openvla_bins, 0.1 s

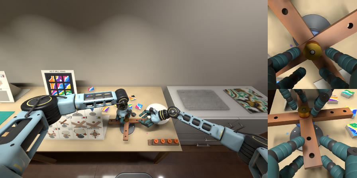R 57 213 628, -81 34 48, 14 -68 72, 22, tips 19 -19 131, 19 19 131, -19 20 131, -19 -20 131. L -67 203 626, 0 73 69, -55 57 -61, 38, tips 19 28 130, 19 -27 131, -19 -18 129, -19 19 129. Base. Head 0 43. Camera 697, 0 -73 -68

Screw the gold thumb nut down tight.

128 128 128 128 128 128 52 128 128 128 128 128 128 128 128 128 128 128 128 127 130 126 128 97 100 86 128 128 128 128 128 128 128 128 128 128 128 128 128 128 128 128 128
